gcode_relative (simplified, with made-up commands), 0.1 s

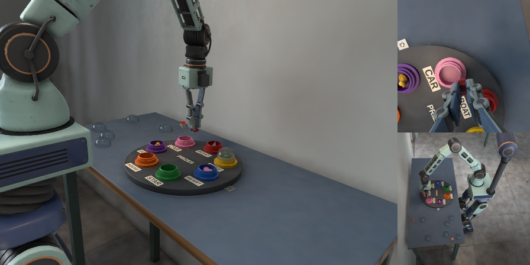R 531 53 102, 1 0 -100, 100 -10 1, 11. Base. Camera -154 -673 412, 66 68 -33, 73 -69 4

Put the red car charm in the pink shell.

G91 G1 X-6.8 Y5.8 Z-5.1 A0.0 B0.0 C1.6 S6.7
